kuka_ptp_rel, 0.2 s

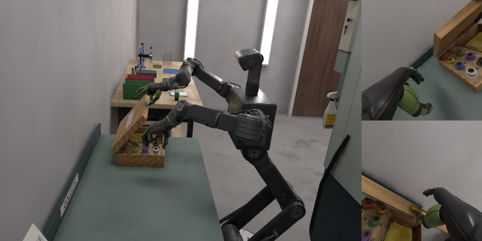R joints 118 30 -98 113 -125 88 -89, 533 -86 278, 39 -7 -92, 91 -13 39, 64, tips 16 37 124, 22 114 121, 10 117 123, -10 42 58, -21 41 53. L joints 131 63 -122 118 -101 53 -130, 487 237 190, 7 -8 -99, -98 18 -8, 60, tips 15 -9 124, 23 -84 125, 6 -84 125, -10 -40 66, -22 -40 59. Torso joints 395. Base. Camera 496 1540 792, -8 -93 -35, -100 6 7

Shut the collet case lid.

R: PTP_REL {A1 -0.37, A2 0.04, A3 -0.69, A4 3.51, A5 -1.48, A6 2.05, A7 3.34}
R: GRIP(62.6)
